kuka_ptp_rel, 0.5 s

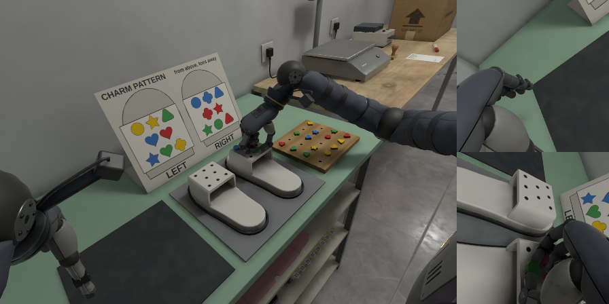R joints 59 33 -41 96 78 -85 -20, 555 -112 75, 1 2 -100, 38 92 2, 7, tips 18 31 106, 18 62 108, 7 45 66, -10 42 58, -21 40 53. L joints 94 80 -71 119 78 -82 40, 482 356 174, 0 0 -100, -100 -2 0, 96, tips 15 12 123, 21 -103 125, 4 -106 126, -13 -107 121, -28 -104 102. Torso joints 597. Camera 158 303 491, 64 -50 -58, -67 -74 -10

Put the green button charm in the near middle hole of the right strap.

R: PTP_REL {A1 -0.13, A2 -0.02, A3 -0.03, A4 -0.04, A5 -0.09, A6 0.12, A7 -0.09}
R: GRIP(16.9)
R: SET_thumb({thumb_x -0.9, thumb_y -8.2, thumb_z 0.2})
R: SET_index({index_x -1.3, index_y 8.5, index_z -0.6})
R: SET_middle({middle_x 0.0, middle_y -1.0, middle_z 4.1})
R: SET_ring({ring_x 0.2, ring_y -0.4, ring_z 3.5})
R: SET_little({little_x -0.3, little_y 0.0, little_z 2.1})
